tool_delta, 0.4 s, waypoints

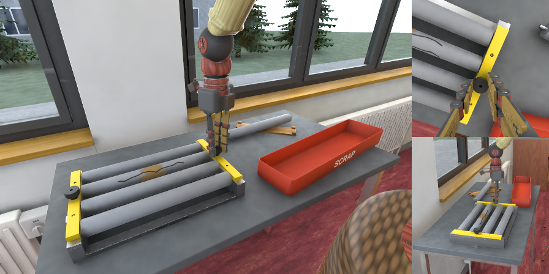R 22 318 551, 0 100 0, 63 0 78, 27. Camera 1254, -1 46 89, 100 3 0

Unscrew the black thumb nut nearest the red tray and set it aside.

R500500500500500485490
